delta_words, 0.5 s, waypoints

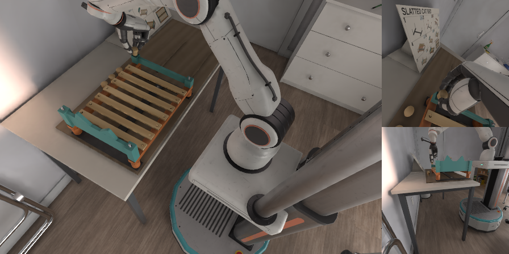R -208 676 847, -2 100 0, 54 2 84, 23, tips 20 43 177, 34 86 178, 9 88 178, -14 61 79, -31 59 72. Base. Camera 1617, 7 84 54, 100 -8 0

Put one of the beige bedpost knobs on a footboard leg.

R down 1 away 1 tipnear 1 cw 37 tipright 1 close 2t500500500i499500500m500500500r500500500l501500501 B500500500
